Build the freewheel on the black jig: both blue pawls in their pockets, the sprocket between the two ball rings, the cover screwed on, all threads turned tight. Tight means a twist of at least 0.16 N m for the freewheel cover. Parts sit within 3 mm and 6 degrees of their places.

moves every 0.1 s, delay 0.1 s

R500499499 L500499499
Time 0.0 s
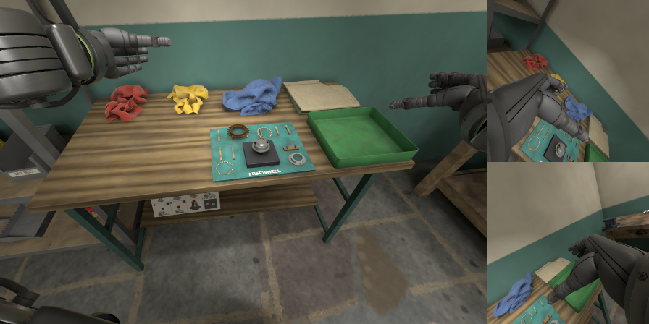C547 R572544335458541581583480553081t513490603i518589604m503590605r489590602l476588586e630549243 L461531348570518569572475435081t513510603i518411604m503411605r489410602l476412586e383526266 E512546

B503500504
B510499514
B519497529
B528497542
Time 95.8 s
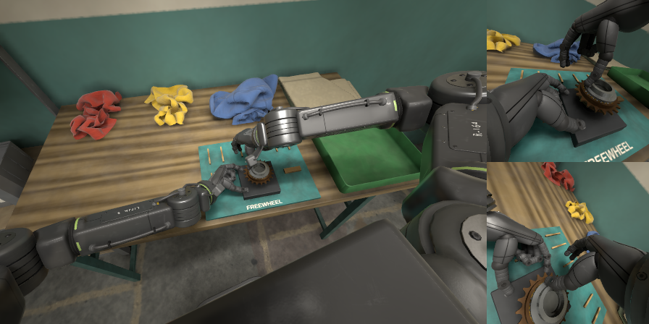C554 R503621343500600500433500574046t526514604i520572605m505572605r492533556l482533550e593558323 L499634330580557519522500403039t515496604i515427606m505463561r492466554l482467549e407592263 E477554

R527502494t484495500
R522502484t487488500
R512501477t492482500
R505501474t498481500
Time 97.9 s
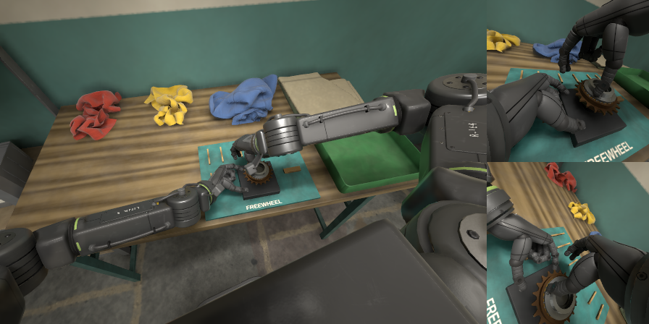C554 R501622338500600500433500574059t521501604i520572605m505572605r492533556l482533550e590560324 L499634331580557519523500403039t515496604i515426606m505463561r492466554l482467549e407592263 E477554

R535500514t485504500
R540501495t484496500
R531501475t488491500
R516500463t492490500
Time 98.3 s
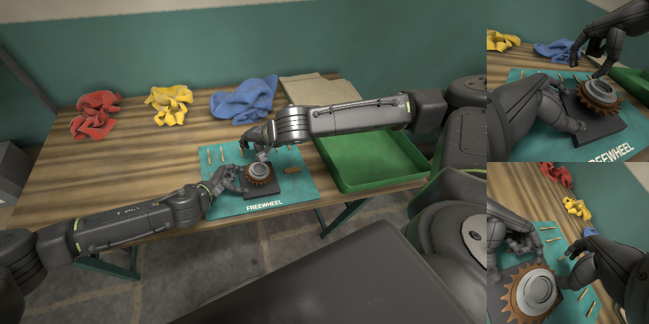C554 R510622343500600500433500574047t510513604i520572605m505572605r492533556l482533550e600558316 L499634330580557519523500403040t515497604i515426606m505463561r492466554l482467549e406592262 E477554

R502500466t499494500
R495500475t505497501
R494500485t506499501
hold
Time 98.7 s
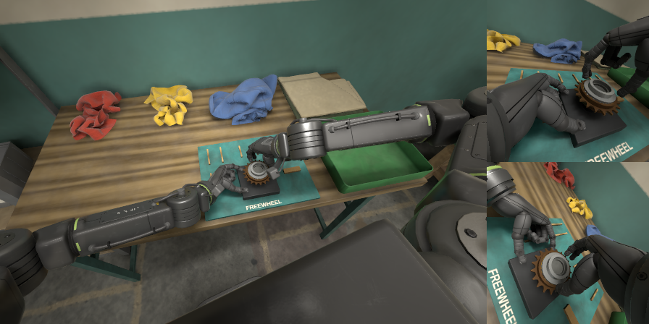C554 R512622335500600501433499574054t508506604i520572605m505572605r492533556l482533550e601559315 L499634330580557519523500403040t515496604i514425605m505463561r492466554l482467549e406592263 E477554

Rt502501500
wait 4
R500499500
R500499500500498500500
R499498501500494500500
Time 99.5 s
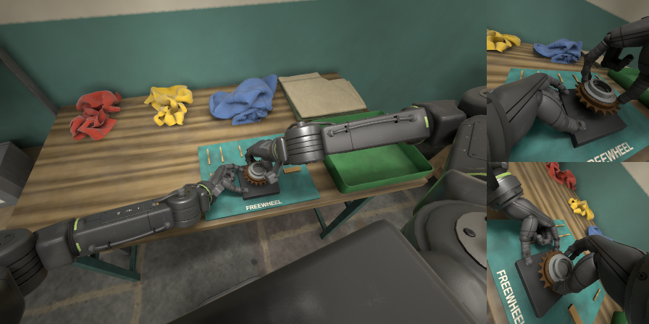C554 R511622333500600500433500574053t512506604i520572605m505572605r492533556l482533550e600560315 L499634330580557519523500403040t515497604i514426605m505463561r492466554l482467549e406593263 E477554

R498497501500485500500
R499497500500474500500
R500498499500461499500
R500498499500450500500e504488497
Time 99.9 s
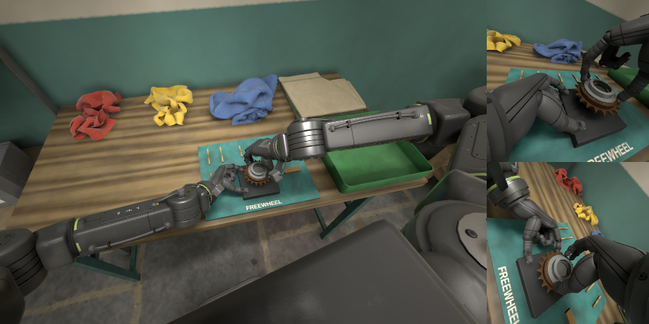C554 R510621333500600500423500564053t512506604i520572605m505572605r492533556l482533550e602559314 L499634330580557519523500403040t515497604i514426605m505463561r492466554l482467549e406593263 E477554

R499499499500442500500
R499498501500437501500
R499497501500433502500
R498497500499430503500
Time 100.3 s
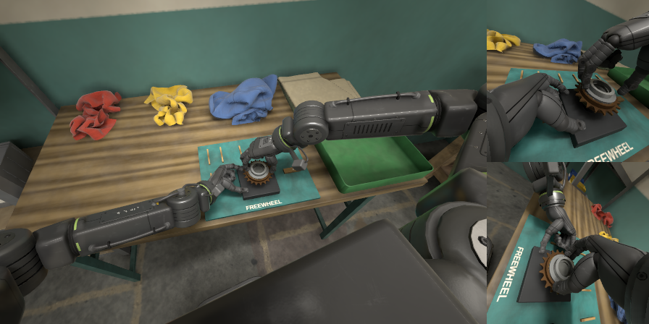C554 R511622333503600500400503502053t512506604i520572605m505572605r492533556l482533550e600555316 L499634330580557519523500403040t515497604i514426605m505463561r492466554l482467549e406592263 E477554

R497496498499426503500e464501530
R497497497498424503500
R498497497498423502500e449501534
R499498497498424501500e443490534
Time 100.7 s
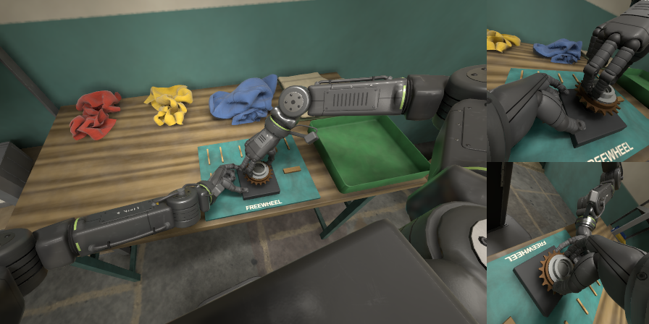C554 R511621333502600501421502438054t512506604i520572605m505573605r492533556l482533550e592555322 L499634330580557519523500403040t515497604i514426605m505463561r492466554l482467549e406592263 E477554

R499498497499424500500e435475531
R499499498500424500500e425456528
R501498500500427499500e421444520
R503498501500447498500e439454511
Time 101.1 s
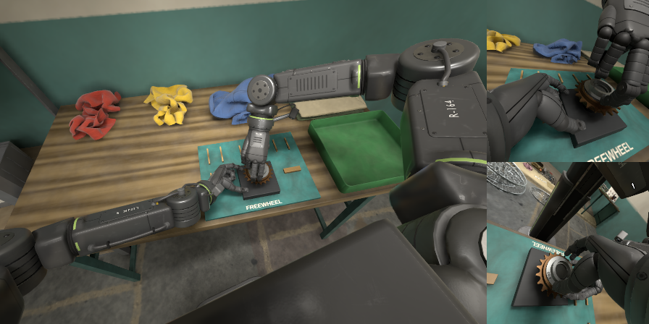C554 R510621332499600500492500400054t512506604i520572605m505573605r492533556l482533550e573549332 L499634330580557519523500403040t515497604i514426605m505463561r492466554l482467549e406592263 E477554

R504498501500469498500
hold
R502499500
hold
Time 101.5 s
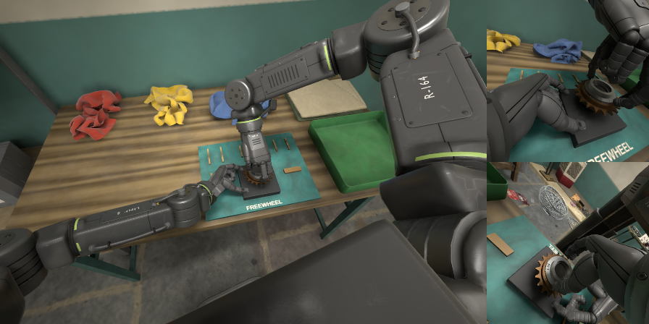C554 R511621332500600500538500407054t512506604i520572605m505573605r492533556l482533550e559538334 L499634330580557519523500403040t515497604i514426606m505463561r492466554l482467549e406592263 E477554

hold
Rt500503500i500497500m500497500
R500501499t500505500i500495500m500495500
Ri500495500
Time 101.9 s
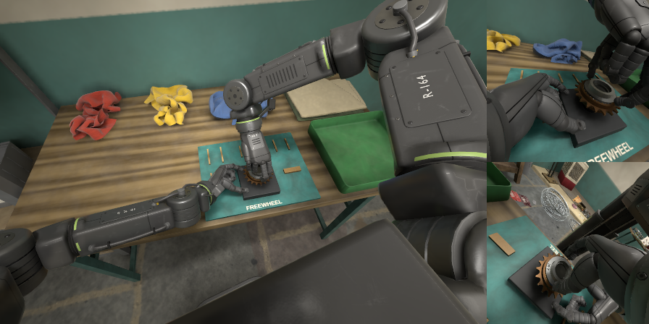C554 R511621332500600500539500408053t512507604i520572605m505572605r492533556l482533550e558538334 L499634330580557519523500403040t515497604i514426606m505463561r492466554l482467549e406592263 E477554

R500502499t500505500i500495500m500495500
Rt500499500i500495500m500496500
R501502499500501500500t500499500i500495500m500496500
R501501499500504500500i500495500m500496500
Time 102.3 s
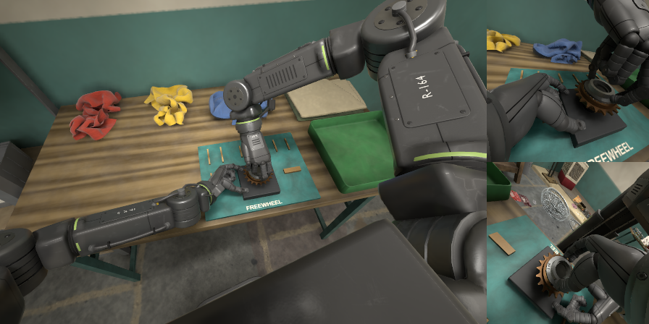C554 R511621332500600500539500408043t512510605i520565605m505566605r492533556l482533550e558538334 L499634330580557519523500403040t515497604i514426606m505463561r492466554l482467549e406592262 E477554

R500500500500509500500i500495500m500496500
R500500500500519500500i500501500m500496500e510499498
R500500500500530500500i500501500m500498500
R499500500501544500500t501506500i499497500m500499500
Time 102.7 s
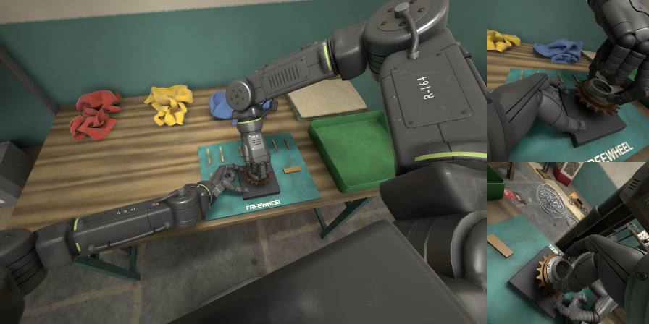C554 R511621332500600500527500404041t512508605i520562605m505562605r492533556l482533550e561539334 L499634330580557519523500403040t515496604i514425606m505463561r492466554l482467549e406592263 E477554

R499500499500556500500t501510499i499494499m500496499r500500498l500500498e549520489
R499500499500564500500t501513499i499493499m500494499l501500498e563530482
R500500500500568501500r500500497
R500500501500569501500t501513498i500493499m500493498l501500498
